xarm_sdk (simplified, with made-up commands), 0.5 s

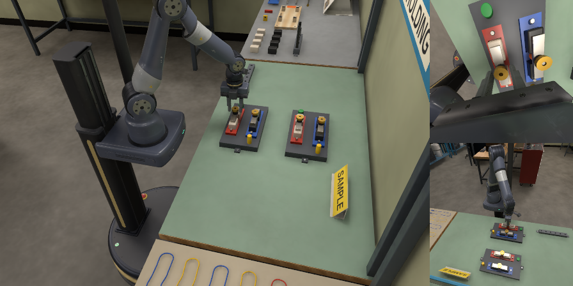R 371 219 942, 0 0 -100, 100 5 0, 37. Base. Camera 657 -912 1816, -24 70 -67, 96 27 -6
arm.set_servo_cartesian([370.7, 218.7, 941.7, -179.9, 0.2, 92.8])
arm.set_gripper_position(287)
base.move(0.0, 0.0, 0.0)

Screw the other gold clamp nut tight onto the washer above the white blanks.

arm.set_servo_cartesian([370.9, 219.6, 941.4, -179.8, 0.2, 155.3])
base.move(0.0, -0.1, 0.0)
